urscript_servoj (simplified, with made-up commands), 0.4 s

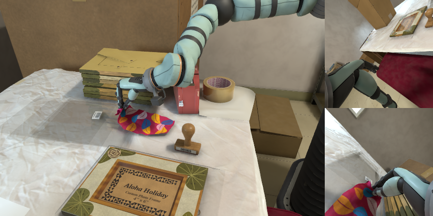R joints 60 77 -59 77 55 -95 134, 585 -613 50, 9 -37 -92, 24 -89 38, 0, tips 11 34 106, 19 41 105, 4 42 106. L joints 90 22 -64 112 95 -140 148, 464 -60 126, 0 0 -100, -100 0 0, 81, tips 13 10 103, 18 -89 104, 3 -89 105. Torso joints 140. Camera 996 -151 418, -67 -52 -53, -61 80 -2
right: servoj([1.0407, 1.3479, -1.0354, 1.3469, 0.9683, -1.6631, 2.3373])
right: rq_move(255)
right: set_thumb([0.011, 0.034, 0.106])
right: set_index([0.019, 0.041, 0.105])
right: set_middle([0.004, 0.042, 0.106])
left: servoj([1.5622, 0.3924, -1.1102, 1.9620, 1.6593, -2.4358, 2.5843])
left: rq_move(0)
left: set_thumb([0.013, 0.010, 0.103])
left: set_index([0.018, -0.089, 0.104])
left: set_middle([0.003, -0.089, 0.105])
set_torso([0.140])

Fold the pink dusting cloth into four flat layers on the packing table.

right: servoj([1.0346, 1.3354, -1.0453, 1.3202, 0.9248, -1.6337, 2.3348])
right: rq_move(253)
right: set_thumb([0.014, 0.049, 0.101])
right: set_index([0.017, 0.031, 0.101])
right: set_middle([0.004, 0.037, 0.103])
